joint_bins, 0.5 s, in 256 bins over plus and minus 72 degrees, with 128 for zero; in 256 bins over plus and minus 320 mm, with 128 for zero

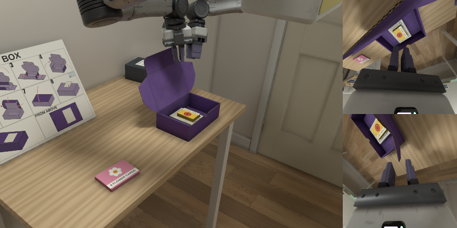R joints 43 43 -73 110 76 -73 -3, 375 -126 996, -23 36 -90, 85 -39 -37, 28. L joints 66 22 -98 112 72 -82 49, 346 18 1032, -16 -3 -99, -68 -72 13, 10. Torso joints 707. Base. Camera -238 873 1408, 50 -71 -51, -80 -60 5

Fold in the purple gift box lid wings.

124 125 126 124 123 132 125 0 137 118 136 93 157 120 39 0 128 128 128 128
